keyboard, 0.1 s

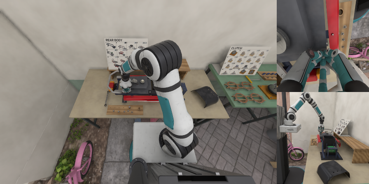R -109 710 480, -5 100 -3, -89 -6 -46, 8, tips 0 -11 146, 12 -4 146, 8 10 147, -6 10 147, -10 -3 146. Base. Head 0 57. Camera 906, 0 84 54, 100 0 0

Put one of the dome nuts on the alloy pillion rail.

> e1 x8 thumb 0 -6 2 index 7 -5 4 middle 5 7 5 ring -5 6 3 little -6 -3 3
